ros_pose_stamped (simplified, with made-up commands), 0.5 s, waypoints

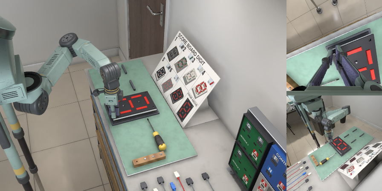R 563 -69 66, 0 0 -100, 41 91 0, 8. Base. Camera 333 -1082 1115, 26 69 -67, 94 -34 0
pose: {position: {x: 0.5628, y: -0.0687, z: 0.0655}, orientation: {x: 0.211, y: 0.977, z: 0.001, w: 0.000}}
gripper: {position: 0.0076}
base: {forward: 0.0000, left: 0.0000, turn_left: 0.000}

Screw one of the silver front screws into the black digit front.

pose: {position: {x: 0.5651, y: -0.0661, z: 0.0655}, orientation: {x: 0.473, y: 0.881, z: 0.000, w: 0.001}}
gripper: {position: 0.0000}
base: {forward: -0.0003, left: -0.0004, turn_left: 0.000}
